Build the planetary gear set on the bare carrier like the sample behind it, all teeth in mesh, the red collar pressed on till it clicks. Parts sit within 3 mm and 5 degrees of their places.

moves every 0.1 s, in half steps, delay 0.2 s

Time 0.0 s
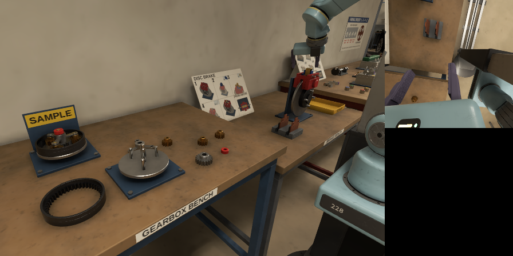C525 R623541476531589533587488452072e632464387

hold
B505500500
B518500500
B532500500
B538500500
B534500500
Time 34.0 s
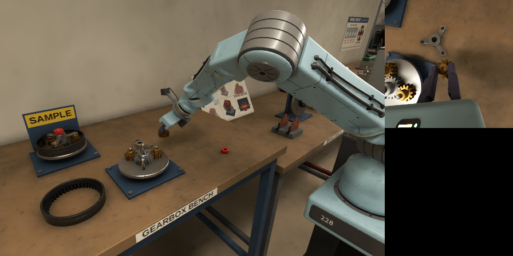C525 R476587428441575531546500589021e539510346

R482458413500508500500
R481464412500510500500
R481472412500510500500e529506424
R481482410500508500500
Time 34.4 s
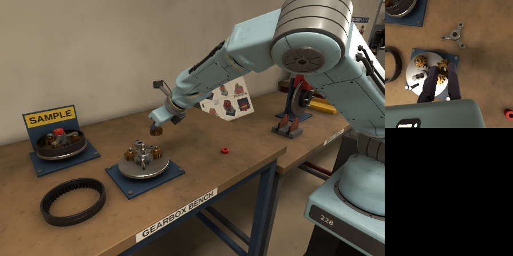C525 R472577410443575534552500585021e547504332

R481504410500506500500
R484526426501506502500
R489540451500506500500
R495542476500504500500
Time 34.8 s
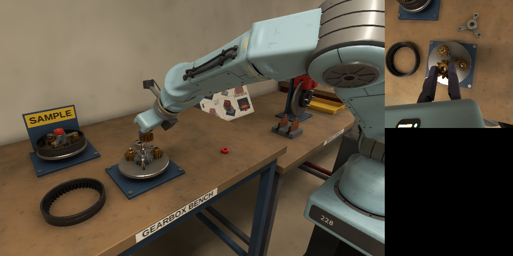C525 R469575390445575538557500582021e551510317

R498526494
R499510498
R502500499
hold
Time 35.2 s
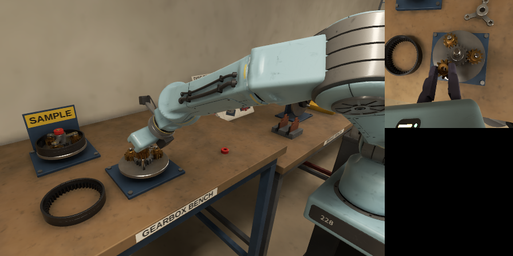C525 R467582385446575539559500581021e550514314

hold
R499504498
R501510496
R501514496
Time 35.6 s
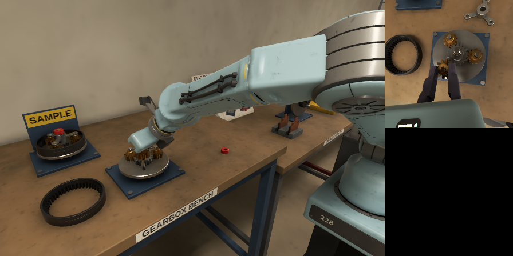C525 R468582385446575539559500581021e550514314

R499516498
R500522500
R500526500
R500522500
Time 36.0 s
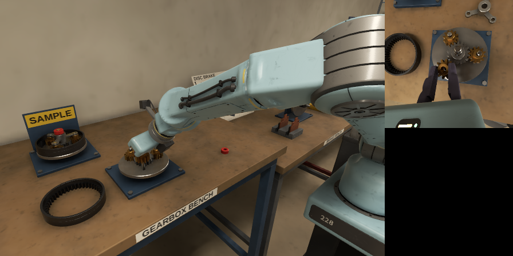C525 R468586385446574539559500581021e549515314

R502518499
R502518499
R500518500
R500516500
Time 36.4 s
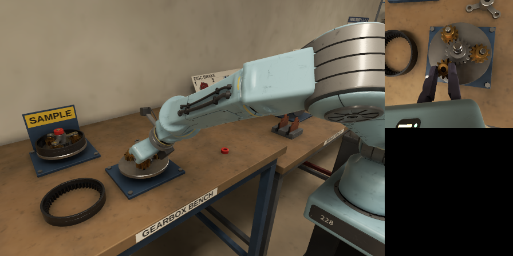C525 R468591385446574539559500581021e548517314

R499510498
hold
hold
R500506500500500500510
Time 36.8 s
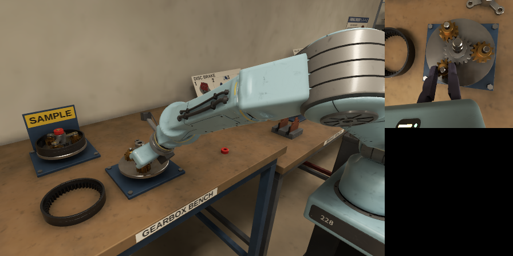C525 R468593385446574539559500581021e547518314

R500506500500500500507
hold
hold
hold
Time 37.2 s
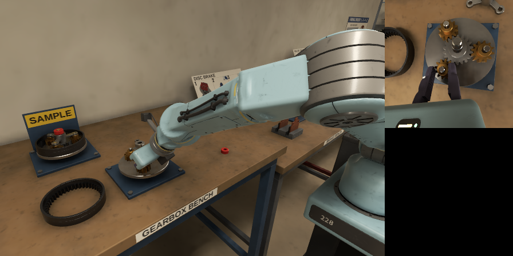C525 R468594385446574539559500581028e547518314

hold
R500496500
R501488502
R500464500e511488497
R494448494499496498500
R468464472499486496500
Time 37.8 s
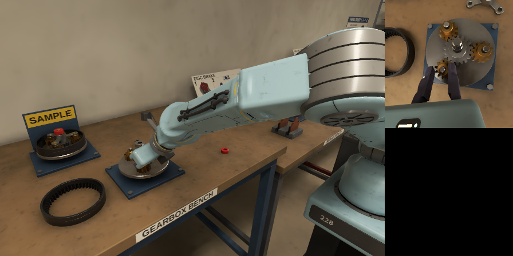C525 R468592385446574539559500581028e548517314

R439488450498478492503
R427510439499472490500
R428520436498468492500
R432524441496468493500
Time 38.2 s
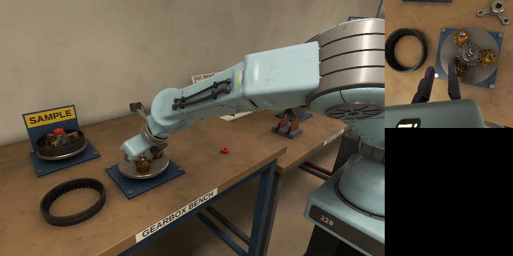C525 R459586377445577532548499588031e547518315

R434526443497468490500
R434528441497466490500
R433528439496466493500
R429528440496468493500
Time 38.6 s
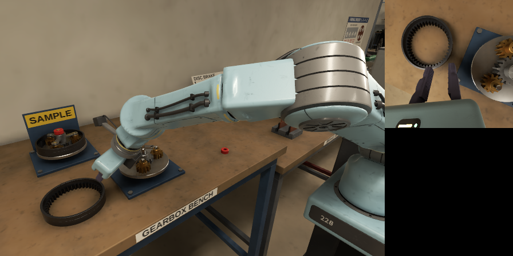C525 R444591364444581517526498597031e540525320

R429526440498470492500
R440518447496476493500
R449512455496482495500
R470506476498490499500
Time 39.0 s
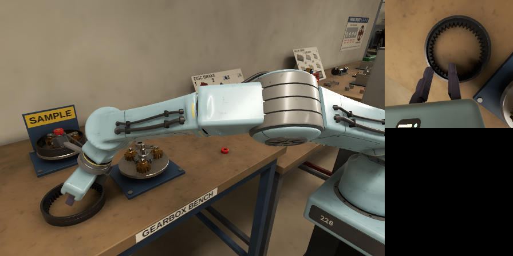C525 R429597350447585503503499600031e532536329

R491502492
hold
hold
R503516495500506500500
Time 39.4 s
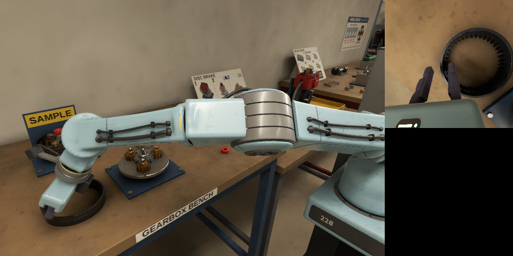C525 R424598346449586498497500600031e529539332

R505530490500512500500
R505538490500510500500
R503538497
R499530498
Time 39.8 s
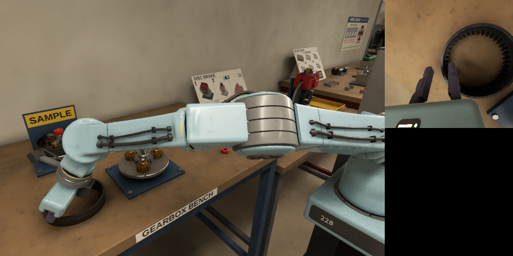C525 R425602344449586501502500600031e530542329

R499522498
R500512500
R500504500
hold
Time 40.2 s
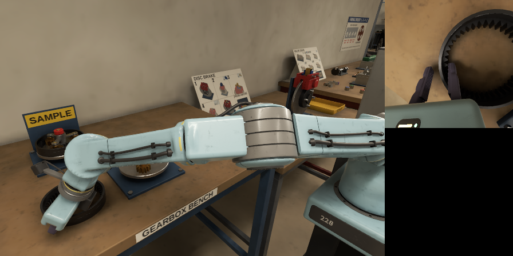C525 R425608344449586501503500600031e529545328

R500500500500500500469
hold
hold
hold
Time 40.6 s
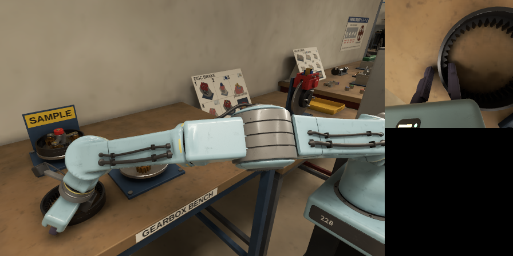C525 R425608344449586501503500600020e529545328

hold
hold
hold
hold
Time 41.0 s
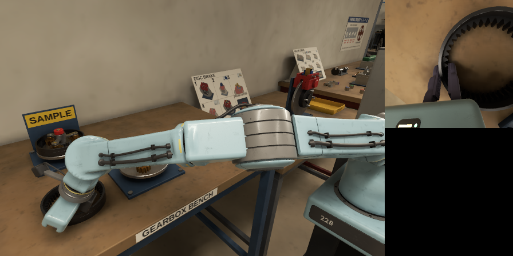C525 R425608344449586501503500600014e529545328

R500488500492500500500
R501476502480500502500
R499464504469500501500
R500460508465500500500
R500456513461500501500
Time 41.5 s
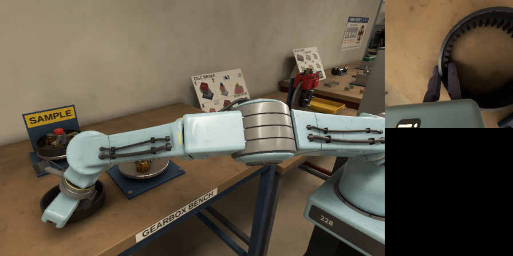C525 R425605344448585493503510599014e529540333

R500456515461500501500
R501458518461500501500
R502458520461500501500
R501460525461502501500
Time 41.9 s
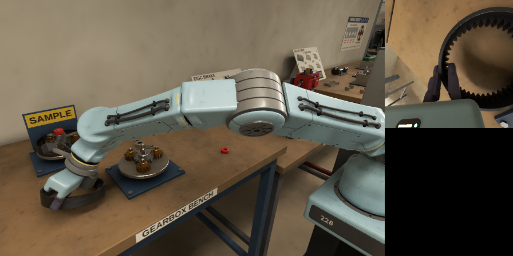C525 R425596347448580469502537593014e528532345

R501458525465502500500
R503458518479504500500
R505452511492506502500
R515444514501512502500
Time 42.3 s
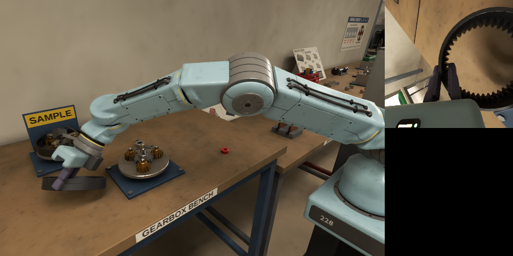C525 R425587352447568450503561579014e528528357

R523432528502518501500
R535428540504524501500
R541430546504528501500
R546438549502530499500e546434473
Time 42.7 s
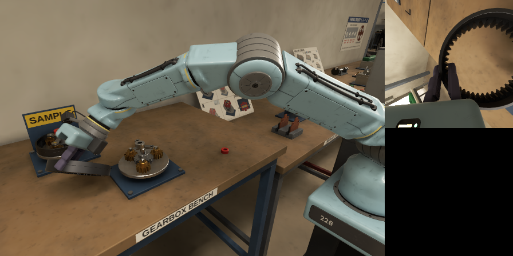C525 R429575356441567455512562577014e534515354

R550444554502532499500
R555450558502532501500
R558456562502532501500
R560466565502534499500
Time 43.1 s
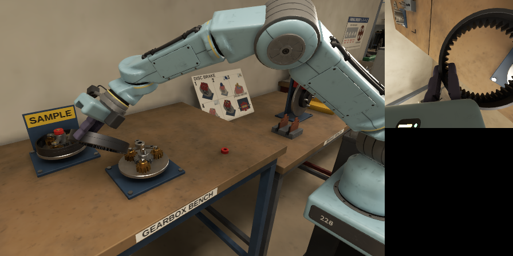C525 R439563367433567470530562573014e545501349

R561480563502532499500
R558506562502530499500
R553528557502528499500
R540548542502526499500
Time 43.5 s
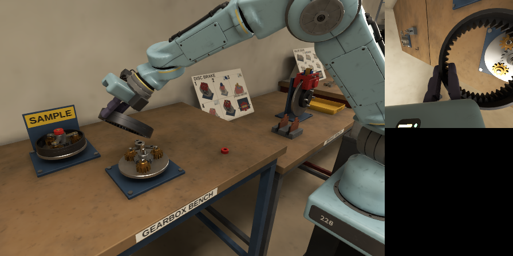C525 R452557381427567487546562563014e554492348

R524556524502520499500e484516482
R511550509501514498500
R506538505503510497500
R503518503
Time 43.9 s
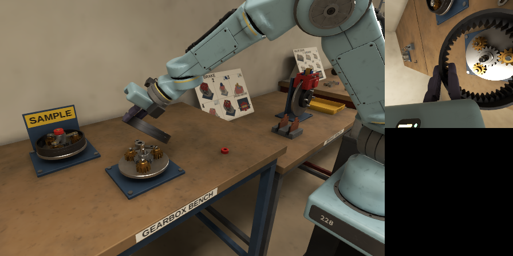C525 R459568389426567500556562554014e552494345

R502504501
hold
hold
hold
